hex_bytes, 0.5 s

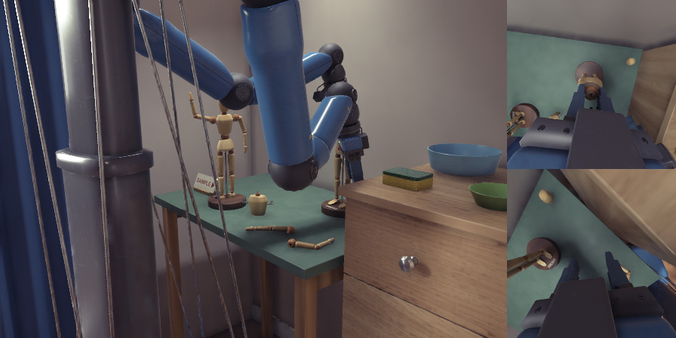R 268 310 1202, 22 97 9, -2 10 -99, 51. L 271 208 1412, 22 97 14, 55 0 -83, 25. Base. Camera 474, 0 23 97, 100 2 0

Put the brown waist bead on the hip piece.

80080080080080080074C7DD80A88D800800800FF5800800800
